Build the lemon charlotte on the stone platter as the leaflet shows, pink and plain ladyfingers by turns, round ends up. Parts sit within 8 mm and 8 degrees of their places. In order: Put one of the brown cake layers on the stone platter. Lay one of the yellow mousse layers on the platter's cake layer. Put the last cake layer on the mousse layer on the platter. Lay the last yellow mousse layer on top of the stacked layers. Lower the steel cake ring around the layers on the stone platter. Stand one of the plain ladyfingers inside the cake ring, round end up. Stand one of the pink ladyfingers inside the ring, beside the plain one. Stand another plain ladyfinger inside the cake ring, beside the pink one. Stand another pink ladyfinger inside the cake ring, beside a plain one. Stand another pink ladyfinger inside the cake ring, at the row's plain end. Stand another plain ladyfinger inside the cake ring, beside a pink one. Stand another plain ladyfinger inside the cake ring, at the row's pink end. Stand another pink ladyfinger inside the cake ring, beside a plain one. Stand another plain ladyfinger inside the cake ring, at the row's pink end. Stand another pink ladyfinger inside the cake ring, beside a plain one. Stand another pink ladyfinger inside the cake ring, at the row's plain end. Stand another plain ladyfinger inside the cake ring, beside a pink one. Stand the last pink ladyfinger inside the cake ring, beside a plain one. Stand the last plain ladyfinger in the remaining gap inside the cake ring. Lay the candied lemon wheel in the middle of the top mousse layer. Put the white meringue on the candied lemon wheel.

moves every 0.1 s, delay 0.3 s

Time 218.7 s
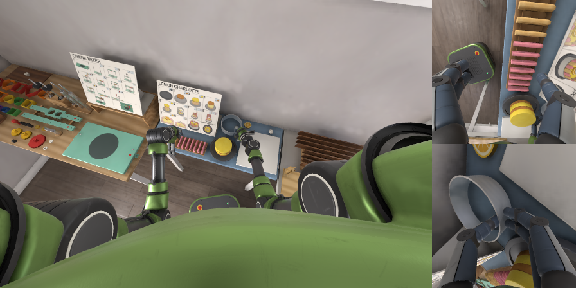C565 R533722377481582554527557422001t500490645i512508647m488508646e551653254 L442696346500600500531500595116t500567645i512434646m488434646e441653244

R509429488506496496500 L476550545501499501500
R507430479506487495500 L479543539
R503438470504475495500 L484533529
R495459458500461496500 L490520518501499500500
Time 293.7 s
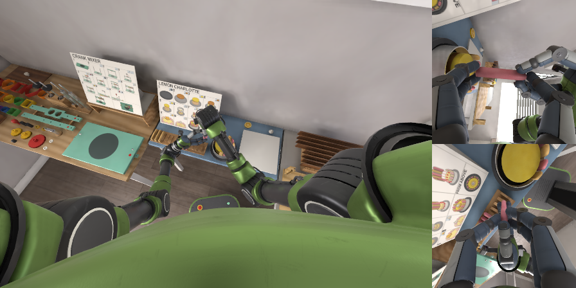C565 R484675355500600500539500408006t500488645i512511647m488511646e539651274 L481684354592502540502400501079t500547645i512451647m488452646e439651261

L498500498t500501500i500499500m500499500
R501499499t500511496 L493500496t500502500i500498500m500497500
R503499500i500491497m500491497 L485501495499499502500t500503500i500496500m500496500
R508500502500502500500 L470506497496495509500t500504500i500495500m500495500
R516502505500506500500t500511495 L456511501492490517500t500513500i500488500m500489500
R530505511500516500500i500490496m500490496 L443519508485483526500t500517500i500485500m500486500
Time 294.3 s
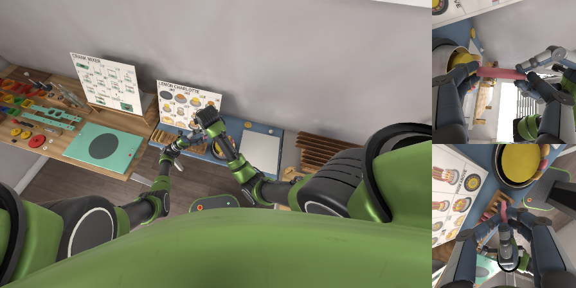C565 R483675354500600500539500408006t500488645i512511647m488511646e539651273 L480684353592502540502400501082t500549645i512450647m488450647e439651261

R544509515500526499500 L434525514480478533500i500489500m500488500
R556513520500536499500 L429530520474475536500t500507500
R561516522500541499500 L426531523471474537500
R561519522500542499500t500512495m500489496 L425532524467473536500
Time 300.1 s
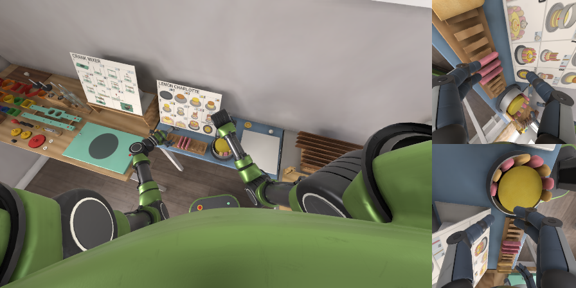C565 R505693363500600495494495400032t500475645i512524647m488524647e543651272 L434703362543576549549435558077t500548646i512454647m488454646e438653249

L463519512485552532500t500496500i500503500m500503500
L463518510489553534500t500497500i500503500m500502500
L465517509493552534500t500497500i500502500m500502500
L471513507497545529500t500493498i500505499m500505499
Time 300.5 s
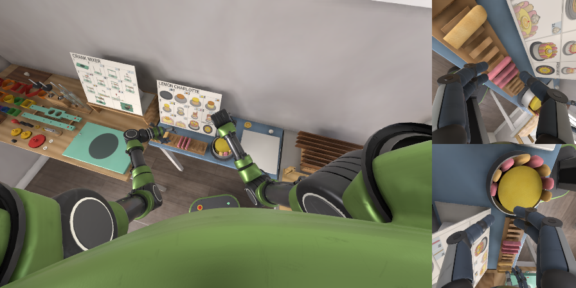C565 R505693363500600495494495400032t500475645i512524647m488524647e543651272 L427708365540588524578453542051t500534646i512467647m488467647e429648269

L478510506500535523500t500498500i500501500m500501500
L487506503500523514500t500495498i500504499m500504499
L493503502500512508500t500502501i500500501m500501501
L498500500m500501500
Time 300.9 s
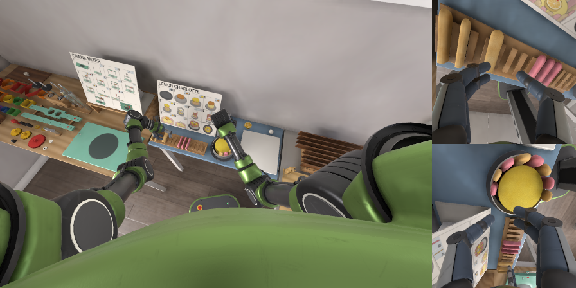C565 R505693362500600495494495400032t500475645i512524647m488524647e544651271 L415715367513599501599487495042t500529645i512470647m488470646e422638290

hold
hold
hold
hold
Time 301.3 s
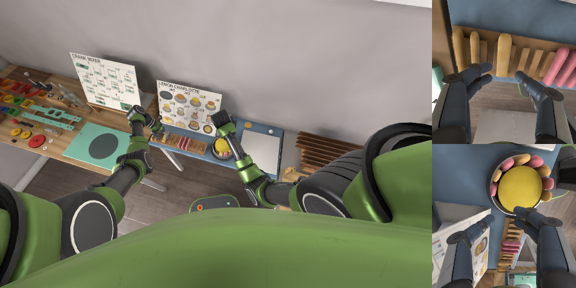C565 R505693362500600495494495400032t500475645i512524647m488524647e543651271 L411716369501600500597499476039t500528645i512472647m488472647e422635295

hold
L500503499
L500508498
L499514498
L500517498
L500515499
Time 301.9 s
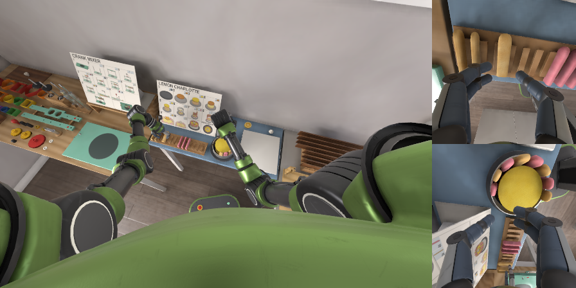C565 R505693362500600495494495400032t500475645i512524647m488524647e543651271 L411716369500600500597500476040t500529646i512471647m488472646e422635295

L500511499
hold
hold
L501500499
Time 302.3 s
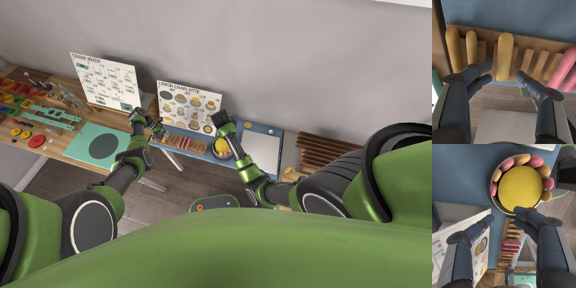C565 R505693362500600495494495400032t500475645i512524647m488524647e543651271 L411721369500600500597500476040t500529646i512471647m488472646e421633297

hold
hold
hold
hold
Lt500495500i500505500m500504501
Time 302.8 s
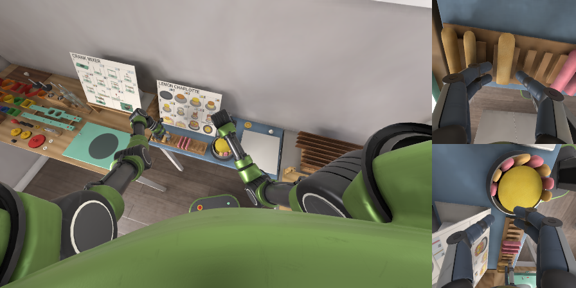C565 R505693362500600495494495400032t500475645i512524647m488524647e543651271 L411723369500600500597500476040t500529646i512471647m488472646e421632298

Lt500494500i500506500
Li500506499m500505500
Lt500494500i500506500m500506500
Lt500494500i500506500m500506500
Lt500494500i500505500m500506500
Lt500494500i500506500m500506500
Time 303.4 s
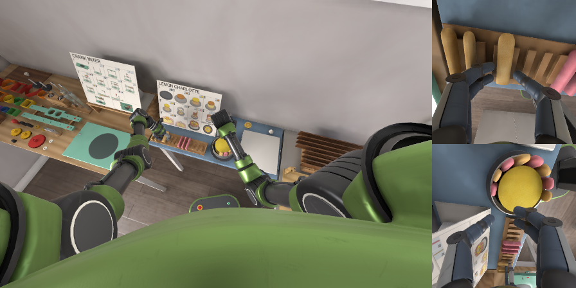C565 R505693362500600495494495400032t500475645i512524647m488524647e543651271 L411723369500600500597500476031t500524646i512476647m488476647e421632298

Lt500498499i500502499m500502499
Lt500495498i500504498m500504498
Lt500493497i500506498m500506498
Lm500505498
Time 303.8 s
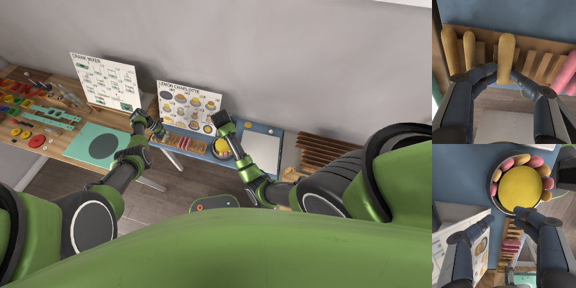C565 R505693362500600495494495400032t500475645i512524647m488524647e543651271 L411723369500600500597500476021t500519646i512481647m488481647e421632298

hold
hold
R495492499501503500500 L501494499
R489484500501508500500 L502490498501500500500
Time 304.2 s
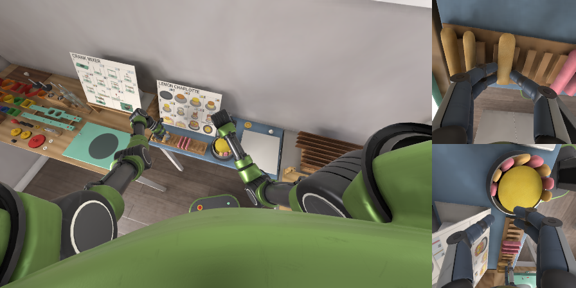C565 R505693362500600495494495400032t500475645i512524647m488524647e543651271 L411723369500600500597500476020t500518646i512482647m488482647e421632298

R477470500502515500500 L508482497505501499500
R468458500502522500500 L517477493511502497500
R462451500502525499500 L531474488520504495500
R461449500503527499500 L544473482529505492500
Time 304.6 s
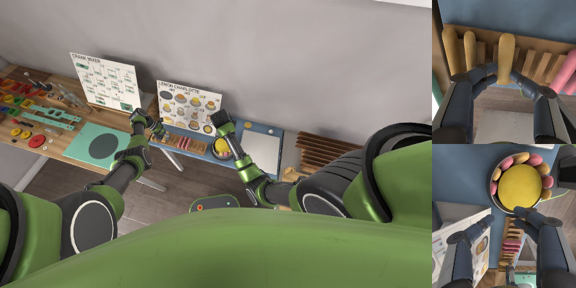C565 R505692362500600496493496400032t500475645i512524647m488524647e543651272 L411722369500600500597500476020t500518645i512482647m488482646e421632298

R465455500502524499500 L558472477537507489500
R472463500502520500500 L568470474543508486500
R482475499501513500500 L574469472547509484500
R491486499 L577468472549509482500
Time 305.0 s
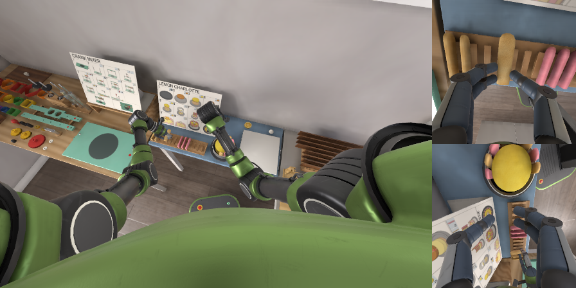C565 R494679363500600498468498405032t500475645i512524647m488524647e536649279 L418715367505599516596500473020t500518645i512482647m488482646e427643282

L578468472550509481500
L578469473550509479500
L576470475549509478500
R500499500 L574472477548509477500
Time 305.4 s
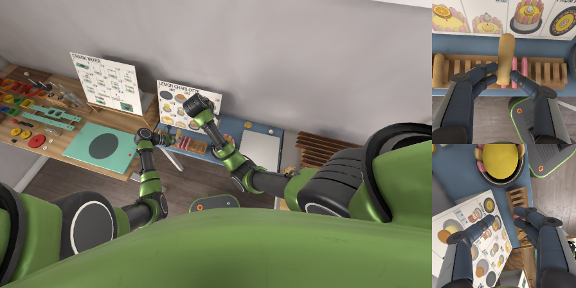C565 R487669364500600500452500412032t500475645i512524647m488524647e529646285 L440706360522579557593499464020t500518645i512482647m488482646e438652253

L567476486541507480500
L558482498532505483500
L546488513521503489500
L536494524
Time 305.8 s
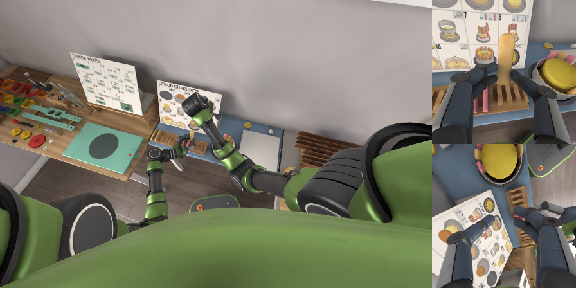C565 R486669364500600500452500412032t500475645i512524647m488524647e528645286 L461697354541542581589499455020t500518645i512482647m488482646e443652235

L527497527506501497500
L519499523
L512499515
R501499498
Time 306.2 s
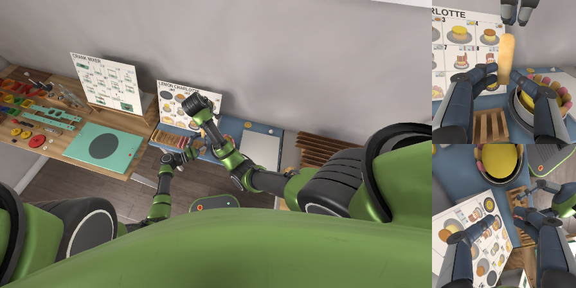C565 R486669364500600500452500412032t500475645i512524647m488524647e528645286 L480691355550505587587500450020t500518645i512482647m488482646e442653237

hold
hold
hold
hold
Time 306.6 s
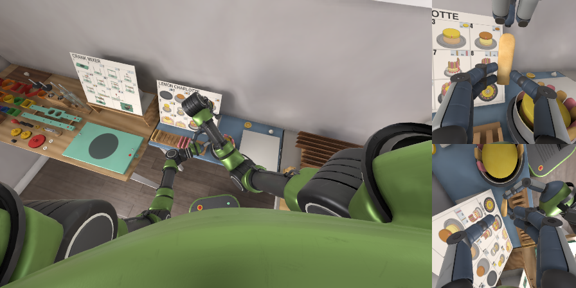C565 R486669364500600500452500412032t500475645i512524647m488524647e528645286 L484691361550502586586500450020t500518645i512482647m488482646e441653243

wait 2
R501503499
R501507500
R501513500
R502517501
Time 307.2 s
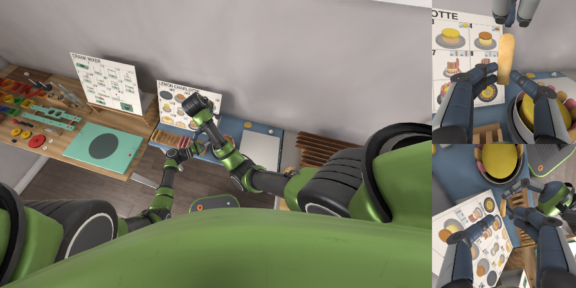C565 R486669364500600500452500412032t500475645i512524647m488524647e528645286 L485691361550502586586500450020t500518645i512482647m488482646e441653244

R502518501
R502515501
R501510500
hold
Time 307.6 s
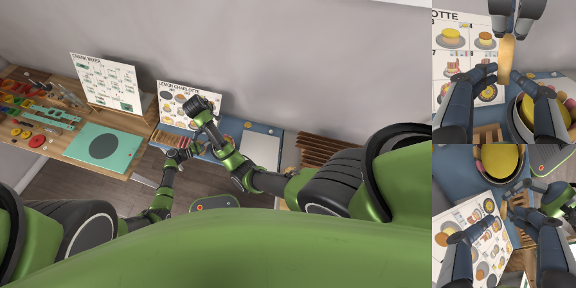C565 R486673364500600500452500412032t500475645i512524647m488524647e528646285 L485691361550502586586500450020t500518645i512482647m488482646e441653244

hold
hold
hold
hold
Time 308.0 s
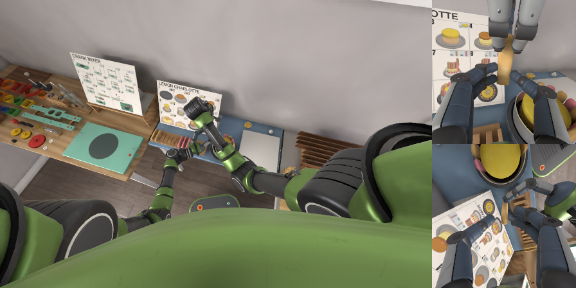C565 R486676365500600500452500412032t500475645i512524647m488524647e529646284 L485691361550502586586500450020t500518645i512482647m488482646e441653244

hold
Rt500505500i500495500m500495500
hold
Rt500505500i500495500m500495500
Rt500505500i500494500m500495500
Rt500505500i500495500m500495500
Rt500505500i500494500m500495500
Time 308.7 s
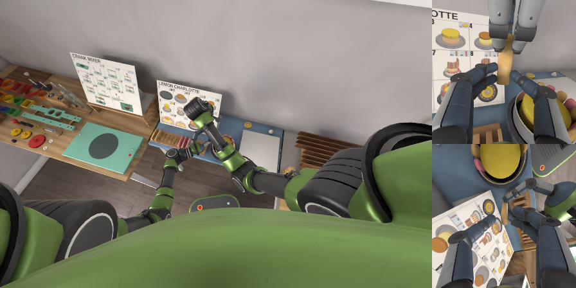C565 R486676365500600500452500412026t500479645i512521647m488521647e529646284 L485691361550502586586500450020t500518645i512482647m488482646e441653244

Rt500505500i500494500m500495500
Rt500505500i500494500m500495500
Rt500505500i500494500m500495500
Rt500499500i500499500m500498500
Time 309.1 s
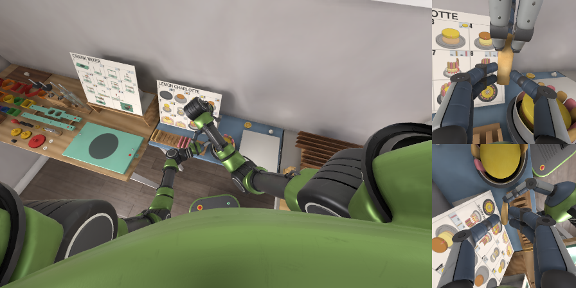C565 R486676365500600500452500412014t500484645i512515647m488515647e529646284 L485691361550502586586500450020t500518645i512482647m488482646e441653244

Rt500505498i500495498m500497499 L501499499
Rt500510495i500492496m500493497
Rt500514493i500490495m500491495
Rt500513494m500491496 Li500506498
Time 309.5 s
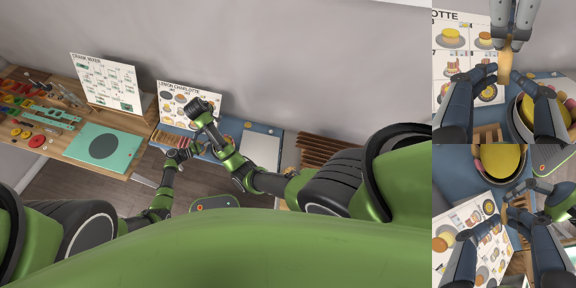C565 R486676365500600500452500412009t500487646i512512648m488512647e529646284 L485691361550502586586500450020t500518645i512482647m488482646e441653244

Ri500490496m500491496
R501499499i500489496
Rm500490496
hold
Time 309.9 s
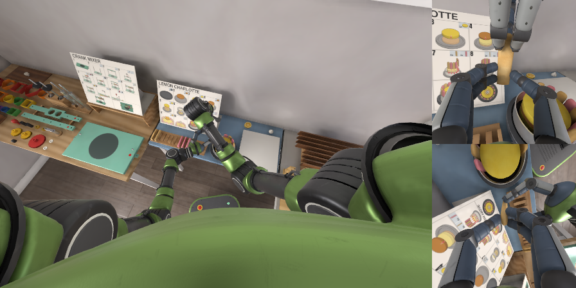C565 R486676365500600500452500412006t500488645i512511647m488511646e529646284 L485690362550502586586500450020t500518645i512482647m488482646e441653244

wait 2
L500500498t500495498i500505498m500503499
L499500497t500498500i500502500m500501500
L496500493499499500500t500501500i500499500m500499500
R503499501 L493501488498498501500t500502500i500498500m500498500
R508500503501496500500 L488503485493491503500t500506500i500494500m500495500
R516503506501490500500 L484506485487484506500t500514500i500487500m500487500
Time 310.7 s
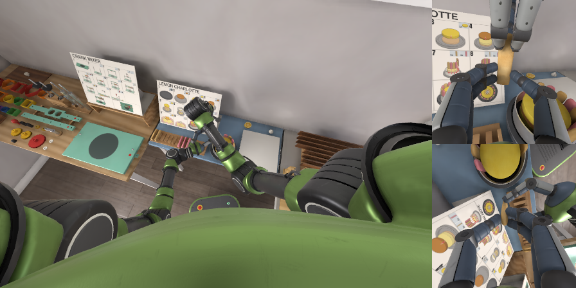C565 R487676364500600500452500412006t500488645i512511647m488511646e529646284 L485690361550502586586500450020t500519646i512482647m488481646e441653244

R530508506501477499500 L482512489478474508500t500521500i500480500m500479500
R543513504502463499500 L481514494473467509500t500525500i500475500m500474500
R552518502503455499500 L482514498471464507500t500527500i500473500m500472500
R553521500504453500500 L483512500472465505500t500527500i500472500m500472500
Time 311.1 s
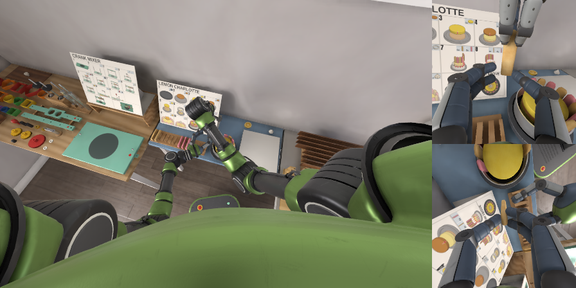C565 R488677365500600500455500411006t500489645i512511647m488511646e531647284 L481692358544509589590499456031t500524646i512477647m488477647e442653236

R541520500504463501500 L484509501476469502500t500520499i500479499
R527518500503475501500 L486508502478472500500i500488499m500489499
R514512500 L486508503479473497500
L486509503479473496500
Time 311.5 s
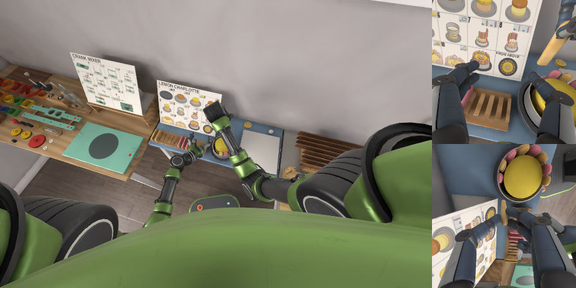C565 R500681367501600501488501401006t500489645i512511647m488511646e541650276 L476697357515535592599500484085t500551646i512450648m488449647e439651227

L485510504478471493500
L484512504475468491500
L480515504472464487500
L477518505470460483500
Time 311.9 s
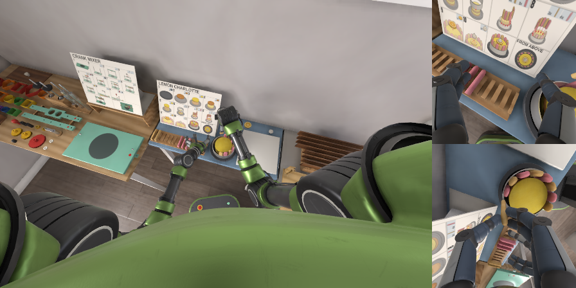C565 R508686367499600504516504401006t500489645i512511647m488511646e545652270 L470702358486559579599500517115t500567645i512434647m488434647e437652229

R500499499 L474520506470456478500
L473521506471454475500
L472521506473454471500
L472520505477456470500
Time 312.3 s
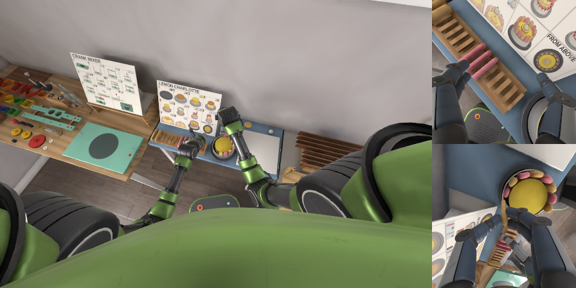C565 R509686367499600504516504401006t500489645i512511647m488511646e545652270 L464707359472581552587499550116t500567645i512434647m488434647e440653239

L476517504483463472500
L482513502488471478500
L489507501494482486500
hold
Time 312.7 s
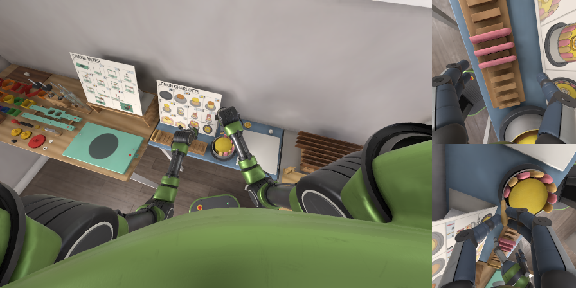C565 R509686367499600504516504401006t500489645i512511647m488511646e545652270 L456714360482597513554499584116t500567645i512434647m488434647e443652253

L498500499499496497500
hold
hold
Rt500511496
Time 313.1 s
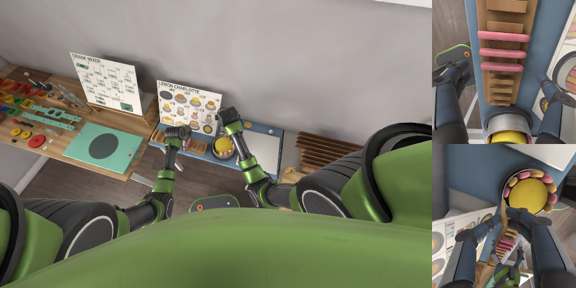C565 R509686367499600504516504401006t500489645i512511647m488511646e545652270 L452717361499600500530500595116t500567645i512434647m488434647e442652258

hold
hold
hold
hold
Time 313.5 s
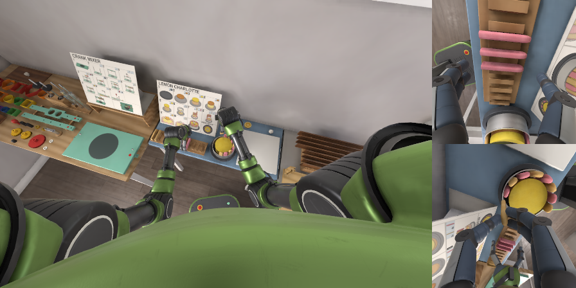C565 R509686367499600504516504401006t500489645i512511647m488511646e545652270 L452717361500600500529500596116t500567645i512434647m488434647e442652258

hold
R501501500499500500500 L500503500t500491500i500508500m500509500
R501504500498499500500 L500507500t500487500i500511500m500512500
R502509500496499501500 L500513500t500487500i500511500m500512500
R502515500495499501500 L500516499t500488500i500511500m500512500
R502519499 L500516499t500494500i500509500m500505500
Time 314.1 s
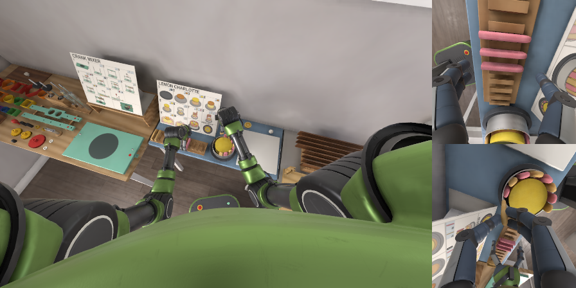C565 R509686367499600504516504401006t500488645i512511647m488511646e545652270 L452718361500600500529500596107t500562645i512438647m488438647e442652258

R501522498 L500513499t500495500i500504500m500505500
R501524497 L501508499t500499500i500499500m500501500
R500526497 Lt500495500i500501500m500504500
R500528498 Li500502500
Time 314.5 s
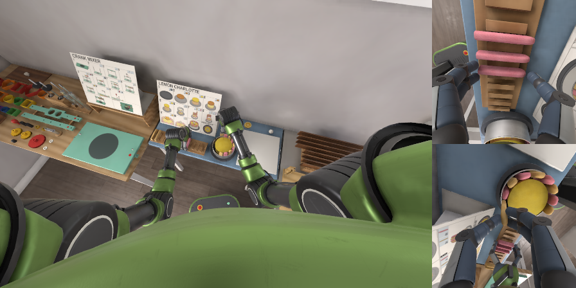C565 R509690367498600499517500401006t500488645i512511647m488511646e545652271 L452722361500600500529500596083t500550645i512450647m488450647e442651259

R499529499 L500500499
R499528500 Li500504500m500504500
R499524500
R499517500
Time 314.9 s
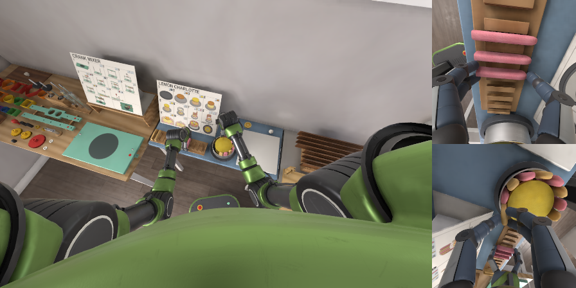C565 R509698366498600499517499401006t500488645i512511647m488511646e545652270 L452724361500600500529500596080t500548645i512450647m488451646e442651259

R500511499 Li500503500
Lm500502500
hold
R500500499i500488495 Li500502500
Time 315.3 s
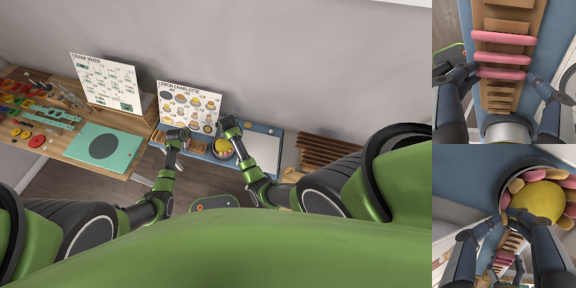C565 R509706367498600499517499401006t500488645i512511647m488511646e545652270 L452724361500600500529500596079t500547645i512451647m488452646e442651259

hold
Lt500498500
hold
Rt500508497i500491496m500492497 L500499499
Rt500503499i500497499m500497499 L500495499
R500498499t500499500i500501500m500501500 L501489498501501500500
Rt500498500i500502500m500502500 L503479496507504498500
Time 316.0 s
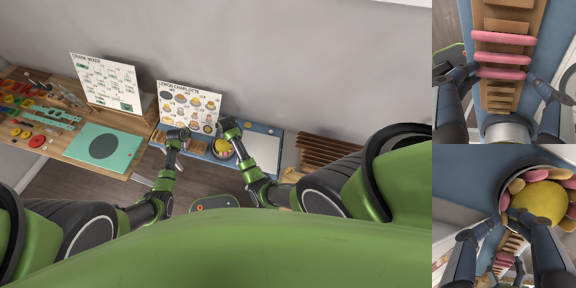C565 R509708367498600499517499401006t500488645i512511647m488511646e545652270 L452724361500600500529500596079t500548645i512451647m488452646e442651259

R500497499t500497500i500503500m500503500 L505471493514509495500
R500493499t500496500i500504500m500504500 L508467489524515491500
R498486498t500489500i500511500m500510500 L511465485531519487500
R491473494500498500500 L512466484535521483500
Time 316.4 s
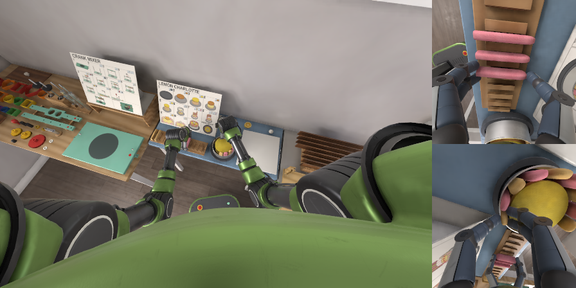C565 R509707366498600499517499401009t500487645i512513647m488513647e546652270 L452722360501600501530499595079t500548645i512451647m488452646e442652258

R482461490500496500500 L511467484536521480500
R468451484501492499500 L511467485536522476500
R457447479501490499500 L511465486537523473500
R450445475501488499500m500501500 L513462487539525467500
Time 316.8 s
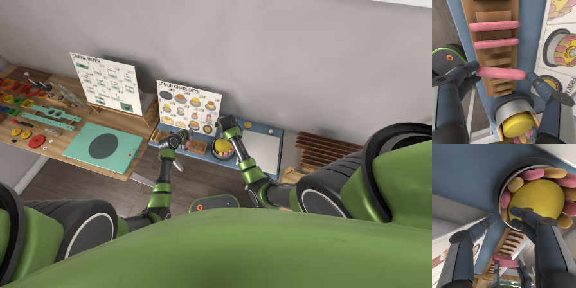C565 R508704366498600499517499401026t500478645i512521647m488521646e545652270 L455712357515595526545470584079t500548645i512451647m488452646e441653242

R447445473500487499500 L513459487539526462500
R454452475500489499500 L514457487538527458500
R463462480500491499500 L514457488535527456500
R477476487 L519463492529524460500
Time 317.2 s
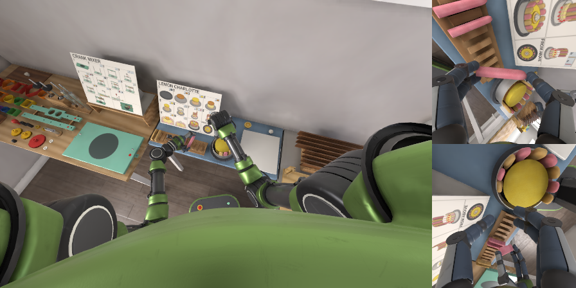C565 R499691362499600500525500403032t500475645i512524647m488523646e543652271 L459704354543577547550437559079t500548645i512451647m488452646e443652235

R488487493 L525470498522519467500
L533480505513513478500
L537489511
L535495512
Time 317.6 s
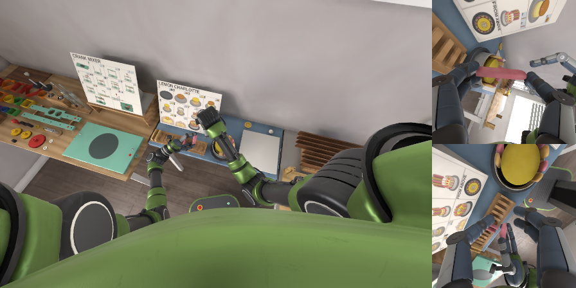C565 R484676355501600501536500407032t500475645i512524647m488524647e539651274 L467689350584525548521403513079t500548645i512451647m488452646e440653247

R501499498 L528498510501501498500
L518499506
hold
hold
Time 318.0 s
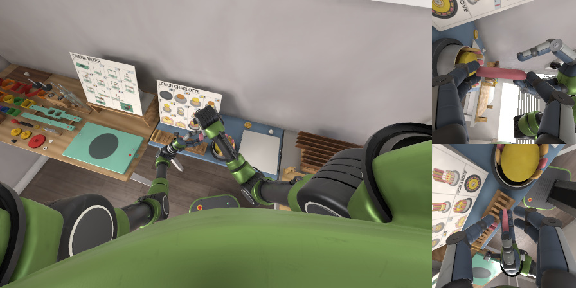C565 R483675354501600500537500407032t500475645i512524647m488524647e538650274 L477684351591503540503400501079t500548645i512451647m488452646e438652258

hold
hold
hold
hold
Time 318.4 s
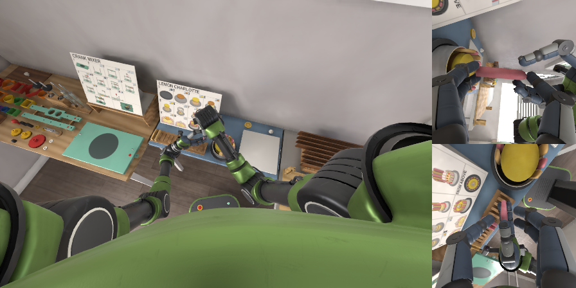C565 R483675354500600500537500407032t500475645i512524647m488524647e538650274 L481684353592502540502400501079t500548645i512451647m488452646e439651260

R501500499500496500500t500504500i500494499m500495500
R501500499500493501500
Rt500504500i500494500m500495500
Rt500504500i500495500m500495500
R501499499500498500500t500504500i500495500m500495500
Rt500504500i500495500m500495500
